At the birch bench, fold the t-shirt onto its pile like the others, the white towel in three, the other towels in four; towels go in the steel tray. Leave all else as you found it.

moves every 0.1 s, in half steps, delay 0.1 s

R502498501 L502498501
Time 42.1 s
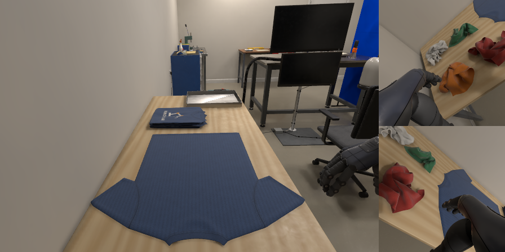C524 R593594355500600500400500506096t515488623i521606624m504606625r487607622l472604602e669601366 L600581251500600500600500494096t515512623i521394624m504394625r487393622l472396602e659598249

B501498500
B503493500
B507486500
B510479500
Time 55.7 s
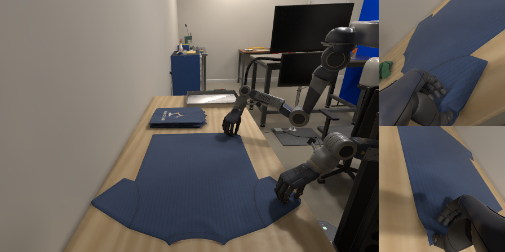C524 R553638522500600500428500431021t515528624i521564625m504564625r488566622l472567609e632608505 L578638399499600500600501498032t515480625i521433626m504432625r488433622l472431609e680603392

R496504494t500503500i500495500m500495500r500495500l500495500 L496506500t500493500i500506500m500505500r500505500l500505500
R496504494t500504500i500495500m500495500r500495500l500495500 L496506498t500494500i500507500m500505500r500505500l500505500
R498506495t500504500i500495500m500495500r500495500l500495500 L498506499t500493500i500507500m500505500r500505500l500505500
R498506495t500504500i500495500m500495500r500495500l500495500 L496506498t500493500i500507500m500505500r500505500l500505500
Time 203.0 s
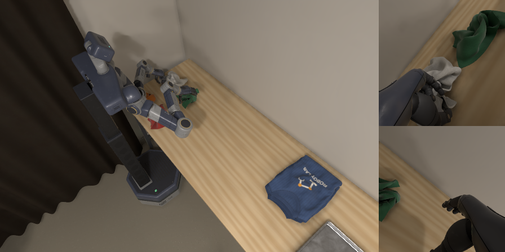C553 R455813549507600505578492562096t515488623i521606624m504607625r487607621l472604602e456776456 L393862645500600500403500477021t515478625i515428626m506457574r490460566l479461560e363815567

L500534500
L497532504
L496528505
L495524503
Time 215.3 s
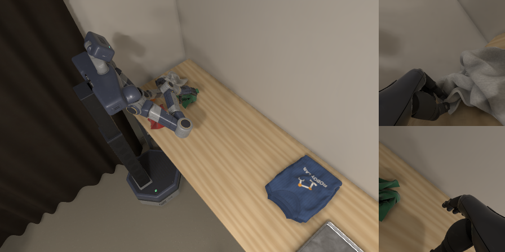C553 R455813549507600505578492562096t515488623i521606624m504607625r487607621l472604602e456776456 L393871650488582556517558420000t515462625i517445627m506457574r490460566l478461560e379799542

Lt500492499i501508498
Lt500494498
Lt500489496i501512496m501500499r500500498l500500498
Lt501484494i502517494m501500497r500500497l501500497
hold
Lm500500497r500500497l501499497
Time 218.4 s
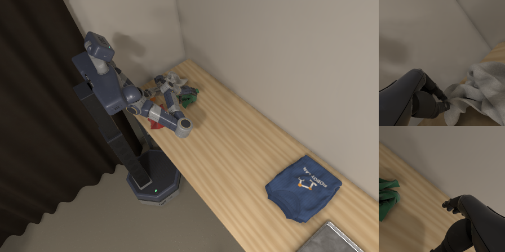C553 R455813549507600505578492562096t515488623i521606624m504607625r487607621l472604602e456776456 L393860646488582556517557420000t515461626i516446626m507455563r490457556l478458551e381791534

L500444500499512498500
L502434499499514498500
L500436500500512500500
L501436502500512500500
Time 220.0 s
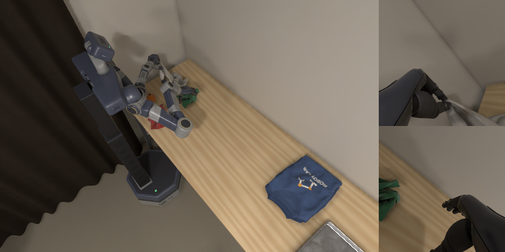C553 R455813549507600505578492562096t515488623i521606624m504607625r487607621l472604602e456776456 L398805649514580559482560422000t515461626i516446626m507455563r490457556l478458551e386770523

L501438506504518498500e519482514
L500438504504518498500e519486517
L500436504505518497500e518490520
L500436504505520497500e521494525
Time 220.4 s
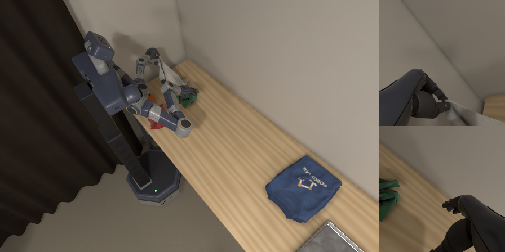C553 R455813549507600505578492562096t515488623i521606624m504607625r487607621l472604602e456776456 L399791650523578558472563427000t515461626i516446626m507455563r490457556l478458551e390766526

L501438506504520495500
L501438506506520494500
L500436504507520496500
L500436504507520496500e528484546
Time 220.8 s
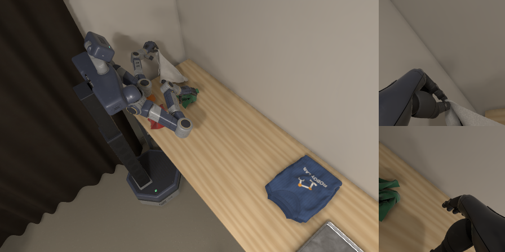C553 R455813549507600505578492562096t515488623i521606624m504607625r487607621l472604602e456776456 L401777651533575558463566435000t516461626i516446626m507455563r490457556l478458551e395765534

L500438504506520494500e531474552
L501438506506520494500
L499442507504518495500
L497464504504512498500
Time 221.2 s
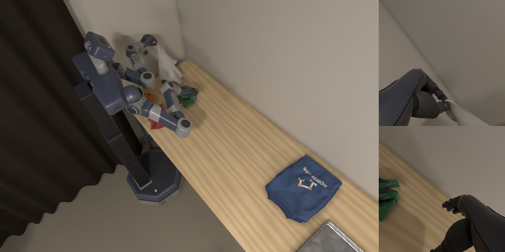C553 R455813549507600505578492562096t515488623i521606624m504607625r487607621l472604602e456776456 L402764652543571555456570444000t516461626i516446626m507455563r490457556l478458551e401760546

L498486501
hold
L497498499499500498500
hold
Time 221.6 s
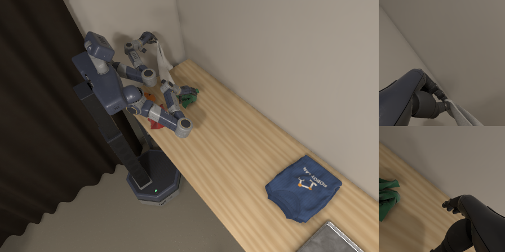C553 R455813549507600505578492562096t515488623i521606624m504607625r487607621l472604602e456776456 L402762652545571555455571445000t516461626i516446626m507455563r490457556l478458551e402759547

L496500500
hold
hold
hold
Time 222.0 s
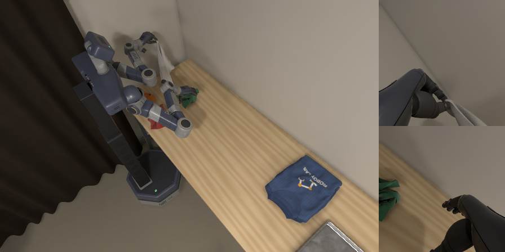C553 R455813549507600505578492562096t515488623i521606624m504607625r487607621l472604602e456776456 L402762652545571555456571445000t516461626i516446626m507455563r490457556l478458551e402759547

hold
hold
hold
hold
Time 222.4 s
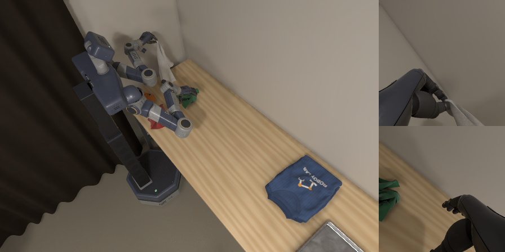C553 R455813549507600505578492562096t515488623i521606624m504607625r487607621l472604602e456776456 L402762652545571555456571445000t516461626i516446626m507455563r490457556l478458551e402759547

hold
hold
hold
hold
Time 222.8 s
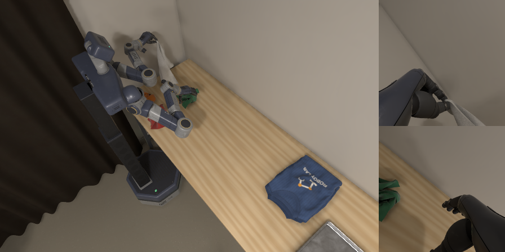C553 R455813549507600505578492562096t515488623i521606624m504607625r487607621l472604602e456776456 L402762652545571555456571445000t516461626i516446626m507455563r490457556l478458551e402759547

hold
hold
hold
hold
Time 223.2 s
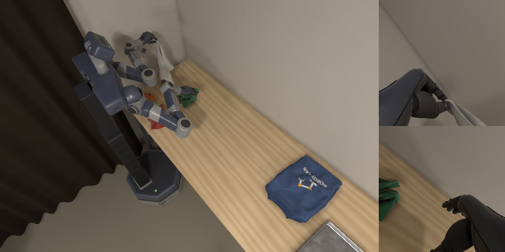C553 R455813549507600505578492562096t515488623i521606624m504607625r487607621l472604602e456776456 L402762652545571555456571445000t516461626i516446626m507455563r490457556l478458551e402759547

hold
hold
hold
hold
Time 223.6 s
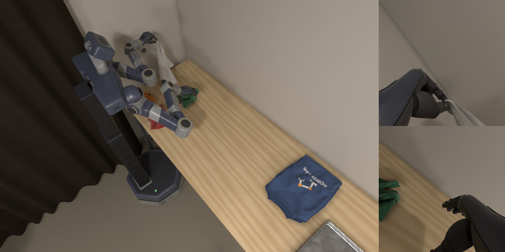C553 R455813549507600505578492562096t515488623i521606624m504607625r487607621l472604602e456776456 L402762652545571555456571445000t516461626i516446626m507455563r490457556l478458551e402759547

hold
hold
hold
hold
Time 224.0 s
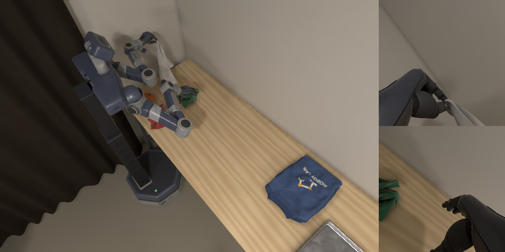C553 R455813549507600505578492562096t515488623i521606624m504607625r487607621l472604602e456776456 L402762652545571555456571445000t516461626i516446626m507455563r490457556l478458551e402759547

hold
hold
hold
hold
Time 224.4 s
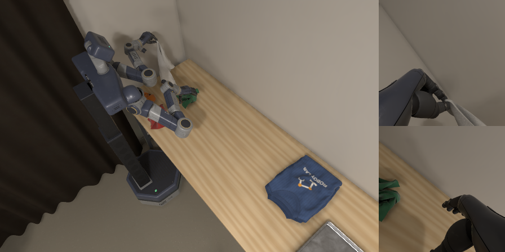C553 R455813549507600505578492562096t515488623i521606624m504607625r487607621l472604602e456776456 L402762652545571555456571445000t516461626i516446626m507455563r490457556l478458551e402759547

hold
hold
hold
hold
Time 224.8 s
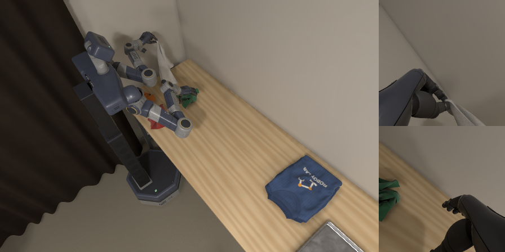C553 R455813549507600505578492562096t515488623i521606624m504607625r487607621l472604602e456776456 L402762652545571555456571445000t516461626i516446626m507455563r490457556l478458551e402759547

hold
hold
hold
hold
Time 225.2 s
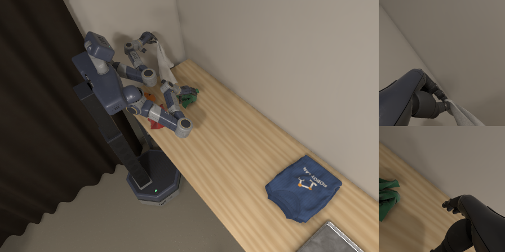C553 R455813549507600505578492562096t515488623i521606624m504607625r487607621l472604602e456776456 L402762652545571555456571445000t516461626i516446626m507455563r490457556l478458551e402759547

hold
R497498499 L497494499
R500498491504492495500 L497472499501504497500e508480510
R502498483510484490500 L498446496504508495500e510464522
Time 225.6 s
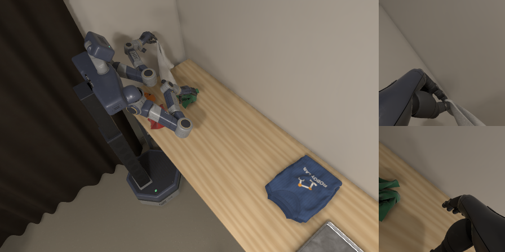C553 R456813548508599506577490564096t515488623i521606624m504607625r487607621l472604602e455776454 L402760652546570554455571446000t516461626i516446626m507455563r490457556l478458551e402757548

R503498480512482489500 L497432495506510494500e512460526
R503498480512482489500 L497430495506510494500e509462529
R505498479512480489500 L498432496505510493500e506458531
R505498479512480489500 L497434499505510493500e505456529
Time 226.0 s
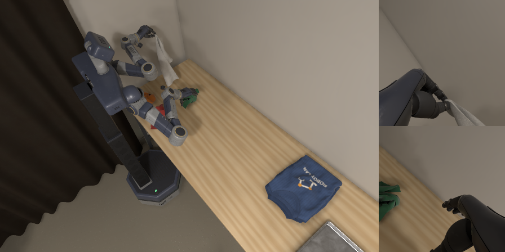C553 R457813544515597517565478572096t515488623i521606624m504607625r487607621l472604602e447774439 L403745651553566554455575452000t516461626i516446626m507455563r490457556l478458551e404748554

R504498482512482489500 L498436496504510495500
R502498483513482491500 L501440490504512495500
R501498481514480492500 L506452481504510495500
R501498481514478492500 L510464469504510495500
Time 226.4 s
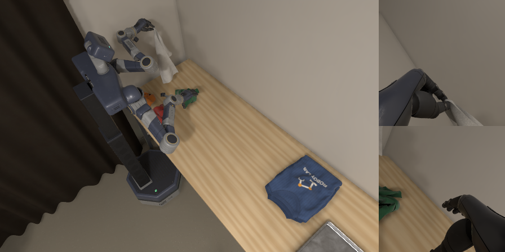C553 R459812541519594529552466578096t515488623i521606624m504607625r487607621l472604602e436770426 L404732648559562551454578458000t516461626i516446626m507455563r490457556l478458551e405741557

R500496484515478494500 L518478454503512496500e492492461
R500496484518476495500 L522488445501510497500e488504445
R499496485518476495500 L525494441501510497500e486516437
R499496485518476495500 L525496441501510497500e481518437
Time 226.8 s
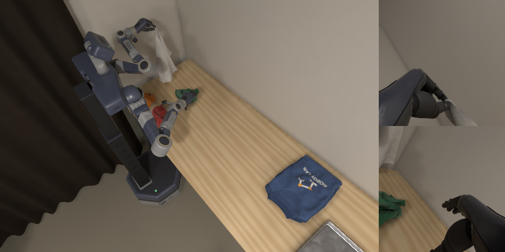C553 R459811538517589543536454581096t515488623i521606624m504607625r487607621l472604602e430760419 L410729637564560548452580463000t516461626i516446626m507455563r490457556l478458551e402742546

R499496487516476496500 L525498441501510497500e476520440
R499496487516476496500 L524496444501512497500e479520441
R498496488518476495500 L524496444501512497500
R498498488518476495500 L525496441501510497500
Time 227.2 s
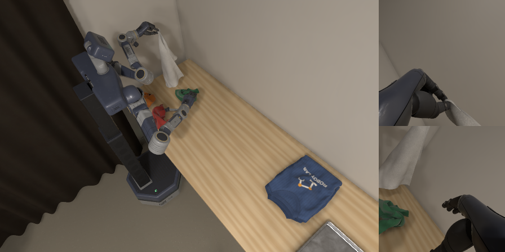C553 R460811535511582556520443580096t515488623i521606624m504607625r487607621l472604602e430751418 L416728624569559542451581468000t516461626i516446626m507455563r490457556l478458551e397746534

R497498486518476495500 L524494439502510499500
R499496485516476496500 L524494439502510499500e462524448
R499496487516476496500 L525496441501510497500e459522450
R499498489516478496500 L521496447501510497500e463522458
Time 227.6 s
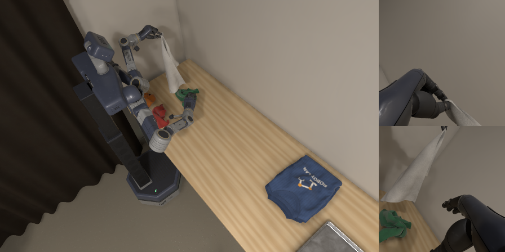C553 R460810532502574568503432574096t515488623i521606624m504607625r487607621l472604602e433749420 L423727610572558538449582472000t516461626i516446626m507455563r490457556l478458551e389753521

R497498495511486499500 L512496468
L501498490
hold
hold
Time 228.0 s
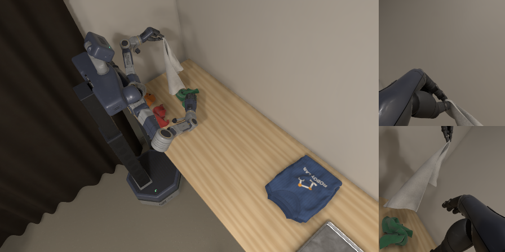C553 R460810531498570571498429570096t515488623i521606624m504607625r487607621l472604602e435750421 L425727606574557536449582474000t516461626i516446626m507455563r490457556l478458551e386755518

hold
hold
L496498500
R496500500 L494500501
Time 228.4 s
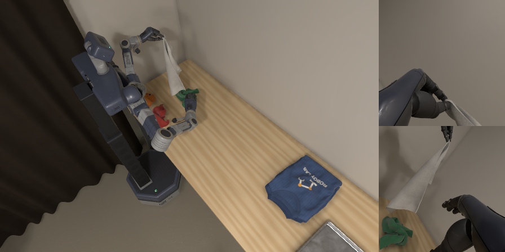C553 R460810531498570571499429570096t515488623i521606624m504607625r487607621l472604602e435750421 L425727606574557536449582474000t516461626i516446626m507455563r490457556l478458551e386755518

hold
hold
hold
hold
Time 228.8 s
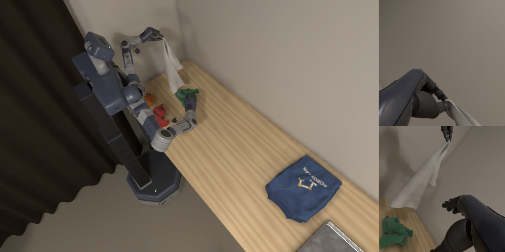C553 R459810531498570571499429570096t515488623i521606624m504607625r487607621l472604602e434750421 L425727606574557536449582474000t516461626i516446626m507455563r490457556l478458551e386755518

B499497500
B496491500
B492482501
L498496492 B488473501
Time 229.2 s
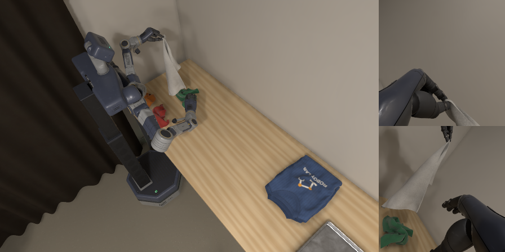C553 R460810529498571571499429571096t515488623i521606624m504607625r487607621l472604602e435750417 L425728603574557536449582474000t516461626i516446626m507455563r490457556l478458551e387755514

B485466501
B482460501
B480454501
B478449501
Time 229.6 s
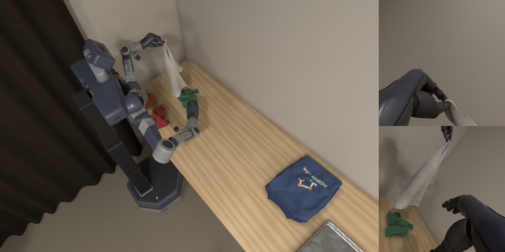C553 R464810509498571571498429571096t515488623i521606624m504607625r487607621l472604602e440750399 L429727584574557536449582474000t516461626i516446626m507455563r490457556l478458551e391755496

B477446501
R497498499 B475443501
B475442501
B475442502
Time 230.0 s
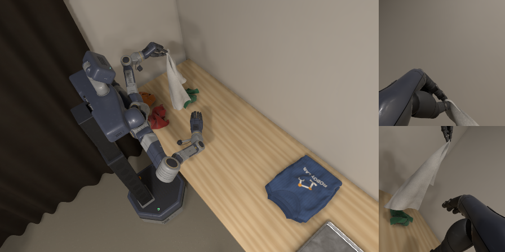C553 R470810483498570571498429570096t515488623i521606624m504607625r487607621l472604602e446750373 L435727558573557537449582474000t516461626i516446626m507455563r490457556l478458551e398755470

B475443502
B476446501
B478449501
B480454501
